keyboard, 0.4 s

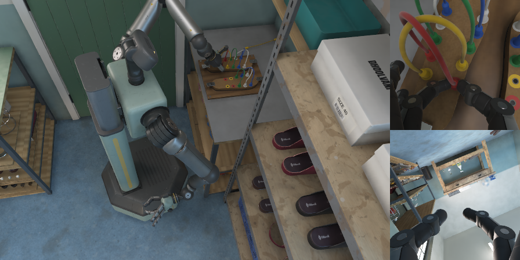R -193 1678 558, -94 7 -34, 30 -30 -90, 22, tips 0 -21 145, 23 103 129, 0 19 147, -23 103 129. L 202 1256 1236, 47 82 34, 42 13 -90, 4, tips 0 11 143, 23 -78 145, 0 -11 146, -23 -77 145. Base. Camera 2089, 4 84 54, 100 -4 0

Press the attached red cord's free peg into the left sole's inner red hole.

L> d1 f7 x4 thumb 0 0 -2 middle 0 0 1
